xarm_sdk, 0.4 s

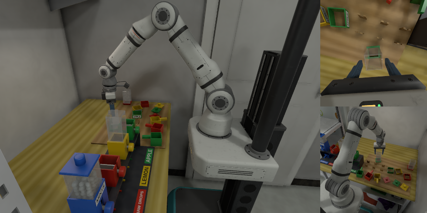R 588 -104 124, -1 0 -100, -34 94 0, 66. Base. Camera 275 688 549, 6 -90 -43, -100 -8 2
arm.set_servo_cartesian([588.1, -103.6, 123.5, 179.8, -0.5, -160.0])
arm.set_gripper_position(511)
base.move(0.0, 0.0, 0.0)

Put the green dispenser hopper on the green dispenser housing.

arm.set_servo_cartesian([588.2, -102.9, 103.1, 179.8, -0.5, -160.0])
arm.set_gripper_position(472)
